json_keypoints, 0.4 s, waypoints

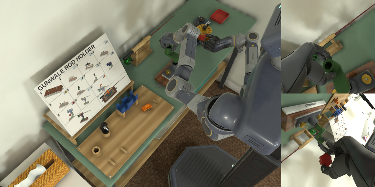R 430 -335 200, 100 0 0, 0 97 -26, 19, tips 15 23 124, 15 69 125, 6 45 63, -10 43 56, -22 42 51. L 559 -196 158, 3 -2 -100, -100 1 -3, 32, tips 15 -23 124, 24 -70 125, 6 -70 125, -10 -43 56, -22 -41 51. Base. Camera 22 683 1252, 35 -42 -83, -77 -64 0
{"right": {"points": [310.1, -335.0, 199.9, 430.0, -353.9, 204.5, 430.1, -316.6, 194.6], "thumb": [14.8, 23.4, 124.1], "index": [15.1, 69.4, 125.2], "middle": [6.4, 44.7, 62.7], "ring": [-10.5, 43.4, 56.2], "little": [-22.0, 41.9, 51.0]}, "left": {"points": [556.3, -193.7, 278.0, 533.4, -195.7, 157.4, 585.5, -196.3, 158.8], "thumb": [14.5, -22.9, 124.2], "index": [23.6, -70.4, 125.3], "middle": [5.8, -69.7, 124.9], "ring": [-10.0, -42.6, 55.8], "little": [-21.7, -41.4, 50.7]}, "base": [0.0, 0.0, 0.000]}

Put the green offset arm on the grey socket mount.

{"right": {"points": [310.1, -334.9, 200.0, 430.1, -346.4, 202.7, 430.1, -323.9, 196.7], "thumb": [18.1, 52.3, 114.1], "index": [19.0, 41.3, 115.2], "ring": [-10.7, 43.7, 56.1], "little": [-21.6, 41.9, 50.9]}, "left": {"points": [558.1, -192.6, 268.3, 541.7, -195.1, 148.0, 578.9, -195.9, 148.7], "thumb": [17.0, -50.9, 115.2], "index": [21.7, -55.6, 121.4], "middle": [5.6, -57.7, 120.9], "ring": [-10.1, -42.9, 55.6], "little": [-21.3, -41.5, 50.6]}}
